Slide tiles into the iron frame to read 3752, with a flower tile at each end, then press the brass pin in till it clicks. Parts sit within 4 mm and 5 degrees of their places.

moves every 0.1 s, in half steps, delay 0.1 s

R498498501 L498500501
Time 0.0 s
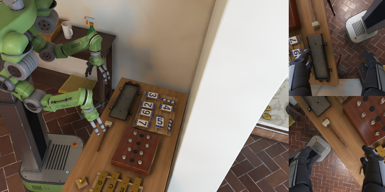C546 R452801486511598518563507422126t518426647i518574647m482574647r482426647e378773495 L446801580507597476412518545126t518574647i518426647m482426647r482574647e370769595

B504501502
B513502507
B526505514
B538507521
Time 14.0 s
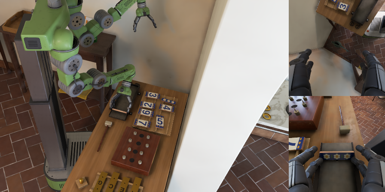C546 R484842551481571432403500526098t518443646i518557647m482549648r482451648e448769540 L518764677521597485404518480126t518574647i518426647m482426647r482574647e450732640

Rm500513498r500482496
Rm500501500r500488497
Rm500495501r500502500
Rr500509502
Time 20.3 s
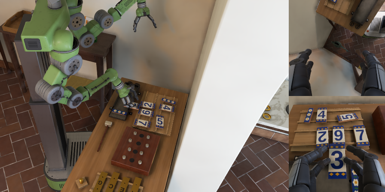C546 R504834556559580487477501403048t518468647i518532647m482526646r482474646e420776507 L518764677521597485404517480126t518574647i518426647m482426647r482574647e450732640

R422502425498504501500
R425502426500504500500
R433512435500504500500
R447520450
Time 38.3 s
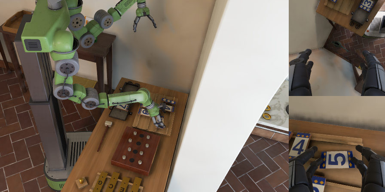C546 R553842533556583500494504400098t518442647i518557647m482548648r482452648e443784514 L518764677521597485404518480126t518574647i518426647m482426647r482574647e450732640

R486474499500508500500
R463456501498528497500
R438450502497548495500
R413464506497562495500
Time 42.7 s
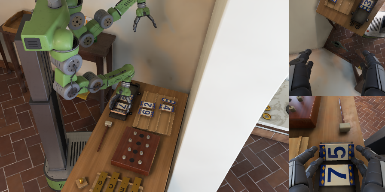C546 R484842551484579441404500527098t518443647i518557647m482548648r482452648e444770533 L518764677521597485404518480126t518574647i518426647m482426647r482574647e450732640

R498498497506500499500
R498498497506502499500
R498500497506500499500
R498500497506500499500
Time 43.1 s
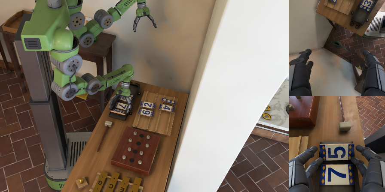C546 R484841550485582445404500527098t518443647i518557647m482548648r482452648e442771531 L518764677521597485404518480126t518574647i518426647m482426647r482574647e450732640

R498498497506500499500
R498498497505500497500
R498498497505500497500
R498500497508500498500
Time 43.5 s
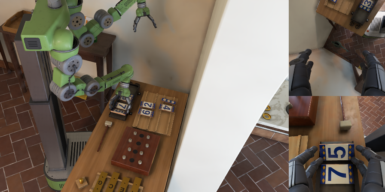C546 R484842550486584448404501526098t518443647i518557647m482548648r482452648e440772528 L518764677521597485404518480126t518574647i518426647m482426647r482574647e450732640

R498500497511500498500
R497500495512500497500
R499500494514500496500
R499500494514500496500
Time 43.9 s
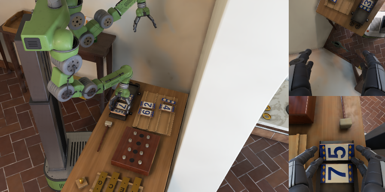C546 R484842550488588455404500526098t518443647i518557647m482548648r482452648e437774525 L518764677521597485404518480126t518574647i518426647m482426647r482574647e450732640

R497500495514500496500
R497500495516500495500
R497500495517500494500
R497500495517500494500
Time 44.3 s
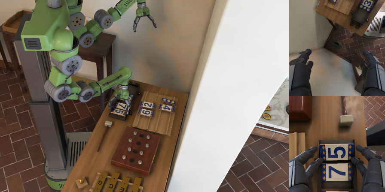C546 R484842549491593465404500526098t518443647i518557647m482548648r482452648e433776520 L518764677521597485404518480126t518574647i518426647m482426647r482574647e450732640

R496502493519500493500
R498502492520500495500
R497502495516500495500
R498500497512500497500
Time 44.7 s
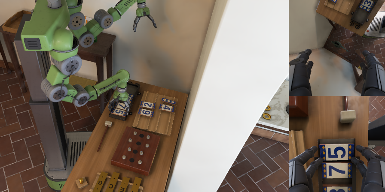C546 R484843549494597478404500526098t518443647i518557647m482548648r482452648e428779514 L518764677521597485404518480126t518574647i518426647m482426647r482574647e450732640

hold
R499500498502500499500
hold
hold
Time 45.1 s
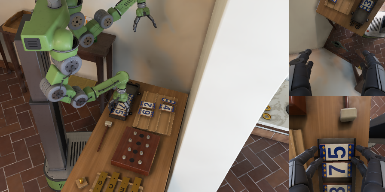C546 R484843549496598482404501526098t518443647i518557647m482548648r482452648e426780512 L518764677521597485404518480126t518574647i518426647m482426647r482574647e450732640

Rm500509500r500491500
Rm500514499r500486499
Rm500518498r500483498
Rm500514498r500491499
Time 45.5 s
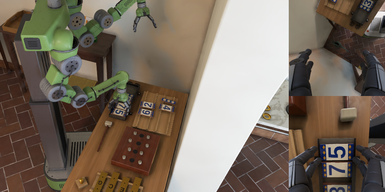C546 R484843549496598482404501526098t518443647i518557647m482556648r482444649e426780512 L518764677521597485404518480126t518574647i518426647m482426647r482574647e450732640

Rm500501499r500500499
Rm500495500r500504500
Rm500494500
hold
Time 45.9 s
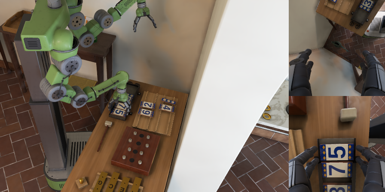C546 R484843549496598481404501526098t518443647i518557647m482560647r482441647e426780512 L518764677521597485404518480126t518574647i518426647m482426647r482574647e450732640

Rr500501500
Rr500501499
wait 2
R498488497500496500500t500502500i500498500m500498500r500502500
R498480497497492499500t500508500i500492500m500493500r500507500
R499482498495480499500t500511500i500488500m500489500r500512500
R499490498490468499500t500510500i500488500m500489500r500512500
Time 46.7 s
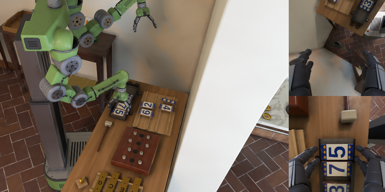C546 R484841549496598481403501524094t518445647i518555647m482556647r482445647e426779512 L518764677521597485404518480126t518574647i518426647m482426647r482574647e450732640

R499496498488462500500t500506500i500488500m500489500r500512500
R498496497487464498500t500504500i500488500m500489500r500512500
R498496497491470496500t500504500i500489500m500489500r500511500
R496498498493474497500t500506500i500495500m500490500r500505500
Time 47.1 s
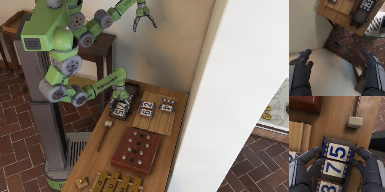C546 R484840548503596473400503500069t518455647i518540647m482543647r482460647e426778513 L518764677521597485404518480126t518574647i518426647m482426647r482574647e450732640

R499498498493476497500t500508500i500496500m500495500r500504500
R499498498493478497500t500503500i500494499m500495499r500506499
R499498498493480497500t500516497i500475494m500476494r500525494
R499498498496482498500t500504500i500499500m500499500r500501500
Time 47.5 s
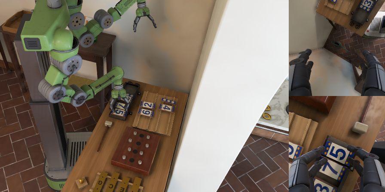C546 R484839548510595469402504482054t518463647i518533647m482534647r482467646e424777512 L518764677521597485404518480126t518574647i518426647m482426647r482574647e450732640

R498498497496482498500t500511498i500491498m500489498r500509498
R498498497495480496500t500497501i500512502m500511502r500488502
R498498497492478495500
R498498497492474495500i500509502r500491502
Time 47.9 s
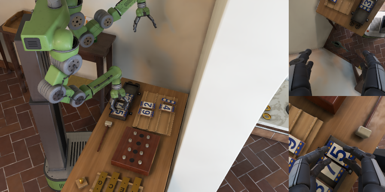C546 R484839548516593468405505468035t518472645i518523645m482524645r482476645e423777511 L518764677521597485404518480126t518574647i518426647m482426647r482574647e450732640

R498498497494474494500
R498498497494474494500
R498498497494474494500
R497498495496474493500
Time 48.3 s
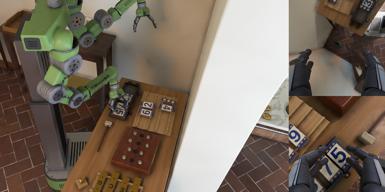C546 R484839548526591467413507451048t518468646i518532647m482532646r482468647e420777508 L518764677521597485404518480126t518574647i518426647m482426647r482574647e450732640

R497498495496474493500
R498498497496474493500
R498500497496474493500
R500500496496474493500
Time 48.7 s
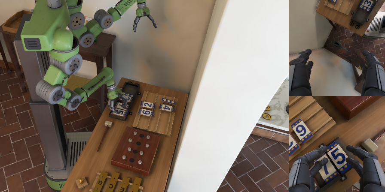C546 R485838547536588469424508435048t518468646i518532647m482532646r482468647e417777504 L518764677521597485404518480126t518574647i518426647m482426647r482574647e450732640

R499500494496474493500
R499498494498472492500
R497500495497468490500
R499500494496466489500
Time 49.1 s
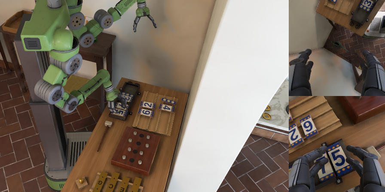C546 R485838547546585475439510422048t518468646i518532647m482532646r482468647e414777498 L518764677521597485404518480126t518574647i518426647m482426647r482574647e450732640

R499500494497464488500
R498500492498464489500e473510455 Le500498500
R499500494498468489500
R500500493499474491500
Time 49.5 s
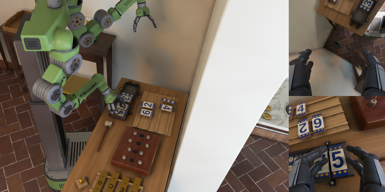C546 R485838546557581486461512408048t518468646i518532647m482532646r482468647e409777490 L518764677521597485404518480126t518574647i518426647m482426647r482574647e450732640

hold
R499500498501496497500e495496496 Le504508502
hold
hold
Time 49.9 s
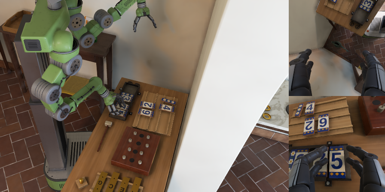C546 R486838546562578493473513405048t518468646i518532647m482532646r482468647e407778486 L518764677521597485404518480126t518574647i518426647m482426647r482574647e450732640

hold
hold
R499508498
R500516500
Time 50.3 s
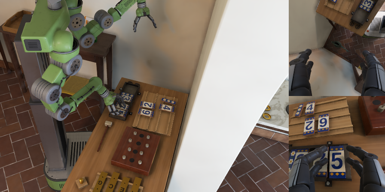C546 R486838546562578493473513405048t518468646i518532647m482532646r482468647e407777486 L518764677521597485404518480126t518574647i518426647m482426647r482574647e450732640

R501516506
R504508514
R505502520
R504500523
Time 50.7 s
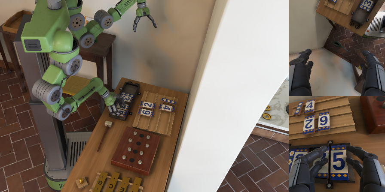C546 R487841548562578493473513405048t518468646i518532647m482532646r482468647e408779487 L518764677521597485404518480126t518574647i518426647m482426647r482574647e450732640

R505500527500498500500
R508500533
R509500539
R510500540m500498500
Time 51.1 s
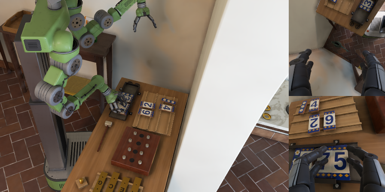C546 R488841554562578493473512404048t518468646i518532647m482534646r482468647e411780492 L518764677521597485404518480126t518574647i518426647m482426647r482574647e450732640

R509500534m500497500
R507498526
R504500514m500496500
R500500504m500495500
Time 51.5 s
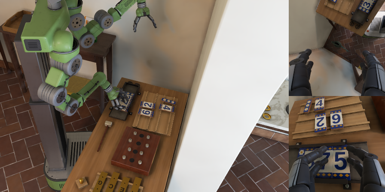C546 R490841561562578493473512404048t518468646i518532647m482535647r482468647e415782498 L518764677521597485404518480126t518574647i518426647m482426647r482574647e450732640

hold
Rm500496500
Rm500496500
R499496498
R504486500500500500500
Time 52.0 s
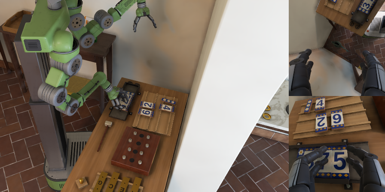C546 R490841561562578493474512404048t518468646i518532647m482533647r482468647e415782498 L518764677521597485404518480126t518574647i518426647m482426647r482574647e450732640

R513472502498498501500
R535464504497496502500m500499500
R561466505495496503500m500502500
R586476511495494503500
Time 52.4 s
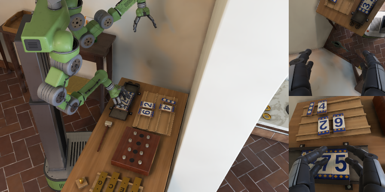C546 R494837562561579493475511404048t518468646i518532647m482530647r482468647e416781500 L518764677521597485404518480126t518574647i518426647m482426647r482574647e450732640

R602490514492494502500
R610496516492494502500m500502500
R610500516493492504500
R599506513495492503500
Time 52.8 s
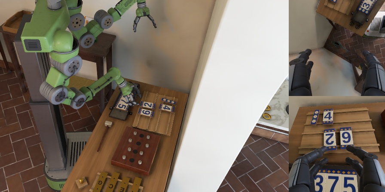C546 R514834565559580491478505402048t518468646i518532647m482532647r482468647e425782513 L518764677521597485404518480126t518574647i518426647m482426647r482574647e450732640

R582512509496494500500
R555516507496496500500
R531514505
R512508500500498500500
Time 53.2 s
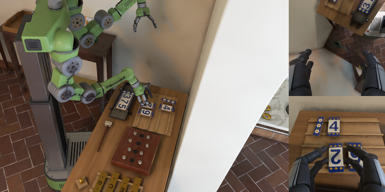C546 R532836568558581490482500402048t518468646i518532647m482533647r482468647e437781523 L519764677521597485404518480126t518574647i518426647m482426647r482574647e450732640

hold
R497500499
hold
R497502499
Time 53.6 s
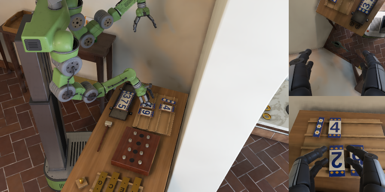C546 R533837568558581490483500401048t518468646i518532647m482533647r482468647e438781523 L518764677521597485404518480126t518574647i518426647m482426647r482574647e450732640

R497510499
R496520500500498500500
R497524499
R497520499
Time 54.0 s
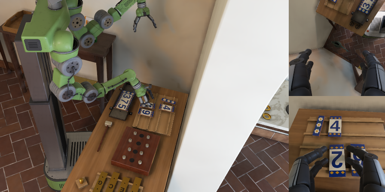C546 R533840568558581490484500401048t518468646i518532647m482533647r482468647e438781524 L518764677521597485404518480126t518574647i518426647m482426647r482574647e450732640

R497512499
hold
hold
hold
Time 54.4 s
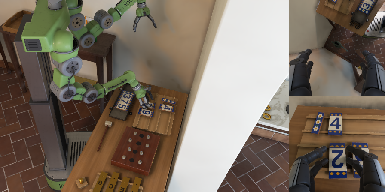C546 R533843568558581491484500401048t518468646i518532647m482533647r482468647e438782524 L518764677521597485404518480126t518574647i518426647m482426647r482574647e450732640

Rm500487501r500512501
Rm500479495r500520495
Rm500479494r500520494
R498502497m500480494r500520494
Rm500480493r500520493
hold
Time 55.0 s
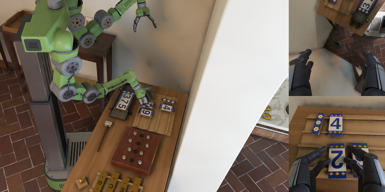C546 R533842568558581491484500401048t518468646i518532647m482526647r482474646e439782524 L518764677521597485404518480126t518574647i518426647m482426647r482574647e450732640

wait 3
R495490496500504500500
R492478495500510500500
R486468492500528500500
R477468488500546500500
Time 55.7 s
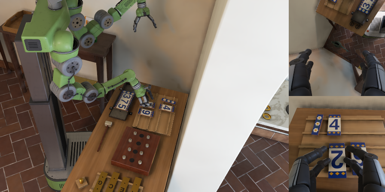C546 R532840568557581488479500402048t518468646i518532647m482526647r482474646e438781524 L519764677521597485404518480126t518574647i518426647m482426647r482574647e450732640

R469466484500562500500
R464468482500570500500
R460476480500574500500
R459484478500574500500
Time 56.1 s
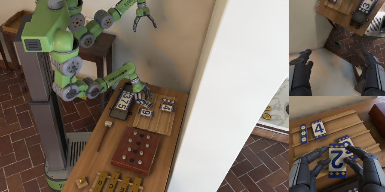C546 R525834564547581465440501420048t518468646i518532647m482526647r482474646e441778529 L518764677521597485404518480126t518574647i518426647m482426647r482574647e450732640

R457492475498576501500
R454496474498576501500
R453496472500576500500
R452498471500576500500
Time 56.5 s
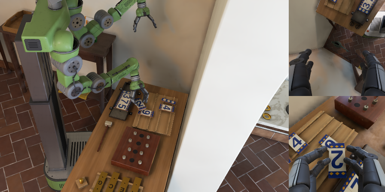C546 R516833559523581446408501462048t518468646i518532647m482526647r482474646e447774536 L519764677521597485404518480126t518574647i518426647m482426647r482574647e450732640

R454498469498576501500
R454498469499576503500
R454498469501576502500
R453498468500576500500
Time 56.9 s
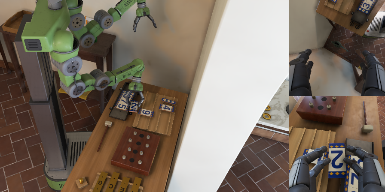C546 R506833553492581442401500514048t518468646i518532647m482526647r482474646e453769538 L518764677521597485404518480126t518574647i518426647m482426647r482574647e450732640

R453498468500576500500
R453498468500576500500
R452498466501576502500
R452498466499576503500
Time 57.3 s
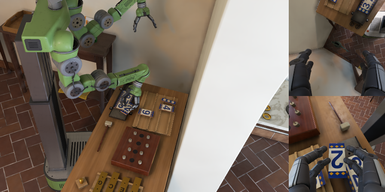C546 R495833547464581455422501563048t518468646i518532647m482526647r482474646e456766533 L518764677521597485404518480126t518574647i518426647m482426647r482574647e450732640

R452498466499576503500
R453500465501574502500
R457502467500568500500
R463504473500560500500
